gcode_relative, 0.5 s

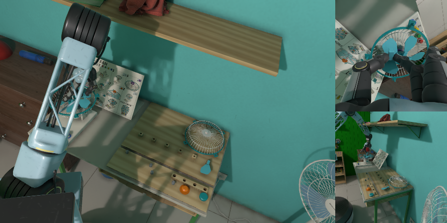R 702 -91 243, -1 13 -99, -32 94 13, 8, tips 0 -17 176, 30 103 173, 0 14 178, -30 95 176. Camera -314 -245 1151, 67 -22 -71, -18 -97 14

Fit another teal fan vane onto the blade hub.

G91 G1 X36.7 Y65.5 Z-4.3 A0.4 B-0.4 C29.4 S0.0
